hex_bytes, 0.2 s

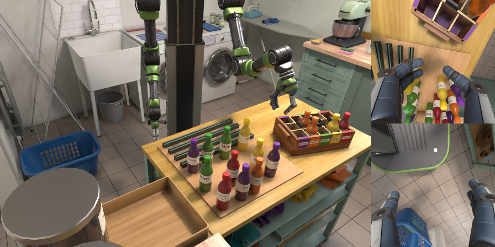R -189 1158 1549, 1 100 -9, 15 -9 -98, 126, tips 0 -75 146, 12 74 147, -12 74 147. L 432 639 1077, -2 100 4, 61 4 -79, 37, tips 0 27 146, 12 -26 146, -12 -26 147. Base. Camera 1731, 1 56 83, 100 -1 0

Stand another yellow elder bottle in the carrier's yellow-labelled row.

8008008008008008000008008008008008008008008008005F26E38128047F3898B58800800800800800800800800800800800800
